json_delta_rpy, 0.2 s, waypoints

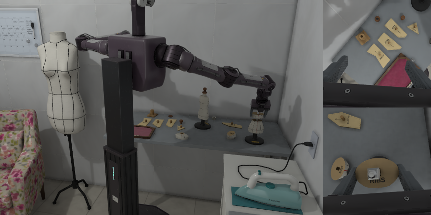R 657 -461 189, 42 24 -88, 50 -87 0, 74. L 400 331 392, 35 -15 -92, -43 -90 -1, 110. Base. Camera -967 -1039 816, 71 61 -34, 65 -76 0

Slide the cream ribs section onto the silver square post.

{"right": {"position": {"x": 1.5, "y": -0.3, "z": -16.7}, "rotation": {"roll": 0.3, "pitch": 0.1, "yaw": 0.2}, "grip": 0.63}, "left": {"position": {"x": 0.4, "y": 0.5, "z": -0.4}, "rotation": {"roll": -0.4, "pitch": -0.2, "yaw": 0.1}}, "base": {"forward": 0.0, "left": -0.3, "turn_left": 0.0}}
